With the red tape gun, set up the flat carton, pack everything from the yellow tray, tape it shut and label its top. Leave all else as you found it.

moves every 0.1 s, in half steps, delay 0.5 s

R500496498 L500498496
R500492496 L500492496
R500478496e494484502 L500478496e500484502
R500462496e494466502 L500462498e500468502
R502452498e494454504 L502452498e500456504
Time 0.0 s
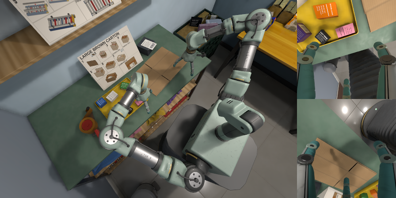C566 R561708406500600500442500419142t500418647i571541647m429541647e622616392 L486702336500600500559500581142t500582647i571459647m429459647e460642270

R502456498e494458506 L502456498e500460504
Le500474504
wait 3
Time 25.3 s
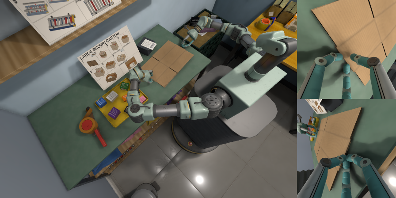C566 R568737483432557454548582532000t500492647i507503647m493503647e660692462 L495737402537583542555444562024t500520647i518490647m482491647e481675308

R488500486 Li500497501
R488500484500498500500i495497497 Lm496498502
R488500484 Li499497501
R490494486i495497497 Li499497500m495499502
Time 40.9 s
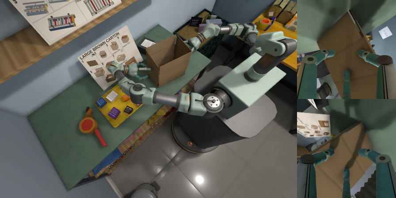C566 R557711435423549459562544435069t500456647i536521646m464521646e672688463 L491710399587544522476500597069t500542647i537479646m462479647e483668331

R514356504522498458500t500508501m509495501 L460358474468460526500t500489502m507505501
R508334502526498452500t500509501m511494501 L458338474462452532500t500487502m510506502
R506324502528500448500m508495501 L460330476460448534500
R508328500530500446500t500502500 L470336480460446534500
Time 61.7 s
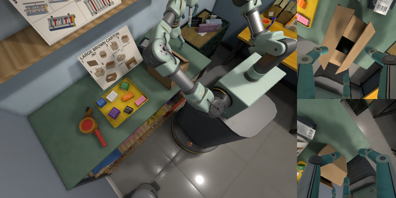C566 R559657462505600498587494451084t500473647i537521646m430540647e622614444 L530666412500600500476500597103t500560647i551470647m449470647e508608345

L488500486 B500546563
B500552571
B500555575
B500556575
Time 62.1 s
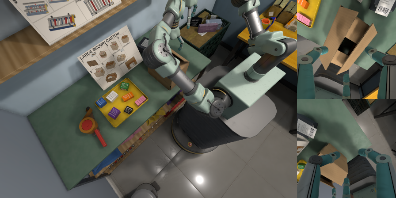C566 R556657461505600498588495453085t500473647i537521646m429541647e618614442 L527666410500600500474500597103t500560647i551470647m449470647e505608341

B499553572
B499548566
B500541557
B501532544
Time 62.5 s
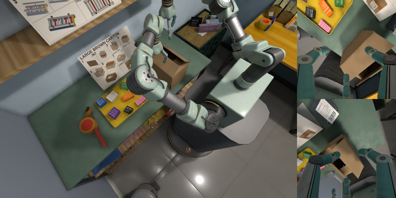C566 R520657435505600500595495469085t500473647i537521646m429541647e585614429 L500666381500600500458500591103t500560647i551470647m449470647e492608310

B501521528
B501510513
B504506510
B509510520
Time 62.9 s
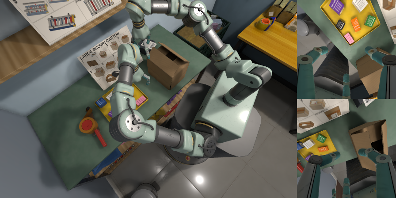C566 R485657399505600501599495489085t500473647i537521646m429541647e551614407 L477666341500600501440500580103t500560647i551470647m449470647e483608271

B516519536
B522529551
B527536563
B530541571
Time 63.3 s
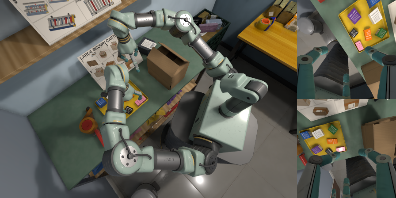C566 R471657380505600502600495498085t500473647i537521646m429541647e537614395 L469666322500600501433499575103t500560647i551470647m449470647e482608253

B532543575
B532543575
B530541572
B527537566
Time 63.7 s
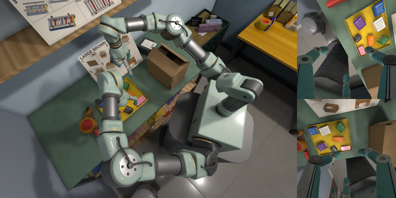C566 R458657368504600501600496507085t500473647i537521646m429541647e519615385 L461666310499600500427500568103t500560647i551470647m449470647e478608239

B523532557
B518524544
B512516528
B506507512
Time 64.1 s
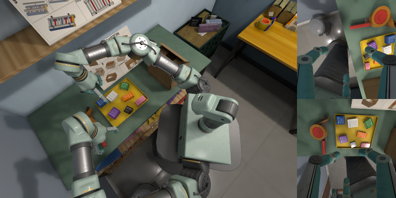C566 R426657327505600503596495528085t500473647i537521646m429541647e485614359 L441666270500600500414500552103t500560647i551470647m449470647e474608207

hold
hold
hold
hold
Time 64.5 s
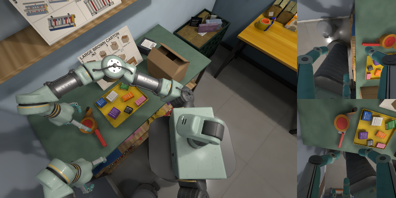C566 R410657291504600504590494543085t500473647i537521646m429541647e462614333 L434666238500600501407500537103t500560647i551470647m449470647e476608182

hold
hold
hold
hold
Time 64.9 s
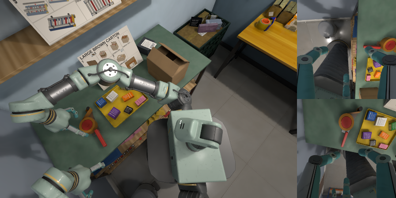C566 R409656288504600503589495545085t500473647i537521646m429541647e459614330 L434666236500600500406500535103t500560647i551470647m449470647e477608179

R504544502
R502592500
R498634496
R498648496500502500500 L500500500
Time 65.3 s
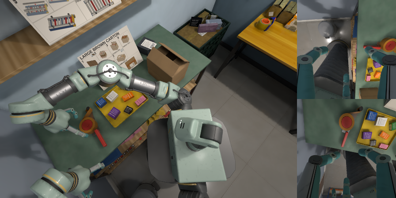C566 R408657287504600504589495545085t500473647i537521646m429541647e459614329 L433666234500600500406500535103t500560647i551470647m449470647e477608179

R498652496
R500652498
R502652498
R502650498498502500500
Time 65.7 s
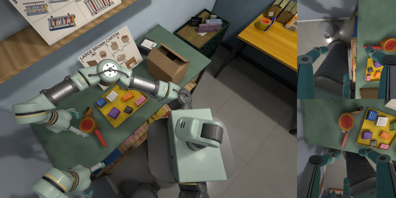C566 R408662287504600504589495545085t500473647i537521646m429541647e458617331 L434666235500600500406500535103t500560647i551470647m449470647e477608179

R502644496
R500630496
R500600498
R502568498
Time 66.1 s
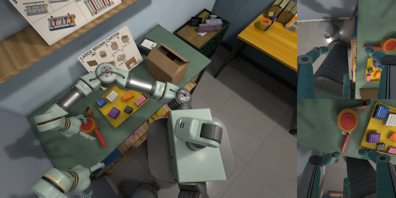C566 R407685287504600504590494544085t500473647i537521646m429541647e452631337 L433666235500600500406500535103t500560647i551470647m449470647e477608179

R502536500
hold
hold
hold
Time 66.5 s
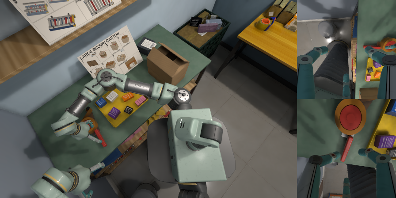C566 R407707286505600503590494543085t500473647i537521646m429541647e448645340 L433666235500600500406500535103t500560647i551470647m449470647e477608179

hold
hold
hold
R502496500
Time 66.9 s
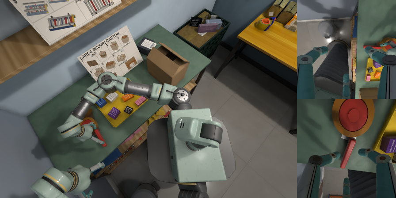C566 R407716286504600503590495543085t500473647i537521646m429541647e447650340 L433666235500600500406500535103t500560647i551470647m449470647e477608179

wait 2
R510522504
R514548508500498500500
R516568508
R512570506
R508564504
R504558500
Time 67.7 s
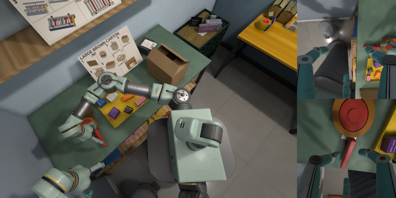C566 R407716286504600503590495543085t500473647i537521646m429541647e447651340 L433666235500600500406500535103t500560647i551470647m449470647e477608179

R498544496
R492530492
hold
R496506496
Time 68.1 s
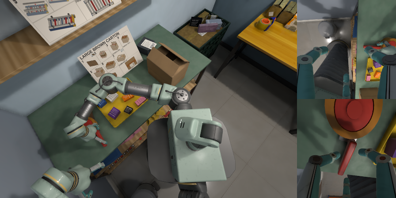C566 R409726287505600503590494544085t500473647i537521646m429541647e447656342 L433666235500600500406500535103t500560647i551470647m449470647e477608179

hold
hold
hold
Rt500510500
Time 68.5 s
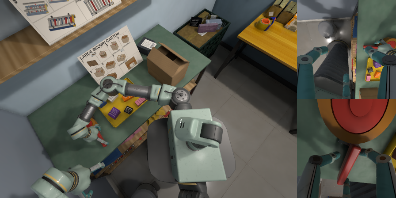C566 R408733286505600503590494544085t500473647i537521646m429541647e446661341 L433666235500600500406500535103t500560647i551470647m449470647e477608179

Rt500520496
Rt500528487
Rt500531477
Rt500528474
Rt500526472m500497501
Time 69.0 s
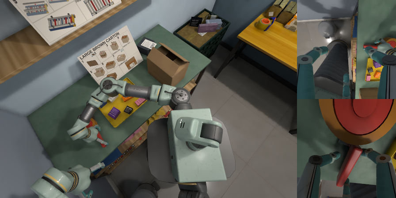C566 R407734286505600503590495544085t500474647i537521646m429541646e446662340 L433666235500600500406500535103t500560647i551470647m449470647e477608179

Rt500523471i500488500m501492502
Rt500522470i498480500m502486503
Rt500519472i492477500m503480505
Rt500517477i489474498m503478504
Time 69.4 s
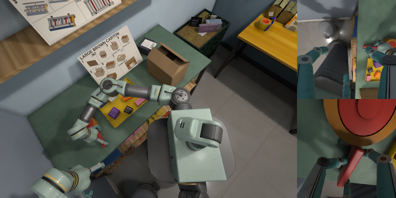C566 R407734286505600503589495544071t500498637i537526646m429544646e446662340 L433666235500600500406500535103t500560647i551470647m449470647e477608179

Rt500515481i487473498m503479504
hold
hold
hold
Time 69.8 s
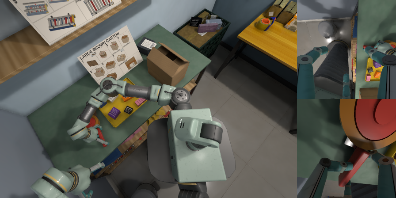C566 R407734286505600503590495544083t500509624i540535647m428547645e446662340 L433666235500600500406500535103t500560647i551470647m449470647e477608179

hold
hold
hold
hold
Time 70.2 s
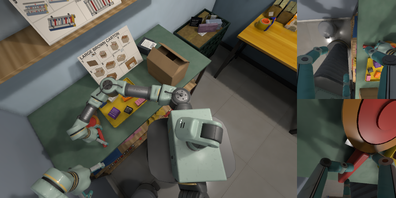C566 R407733286505600503589494544083t500510623i539537647m428543646e446661340 L433666235500600500406500535103t500560647i551470647m449470647e477608179

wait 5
R502474502
R504444502
R504412500e502456500
R504388498498500502500
R510366498484500500500
R514350500468500496500
R516334500454502492500
R520328500448500490500
R522322500444500490500
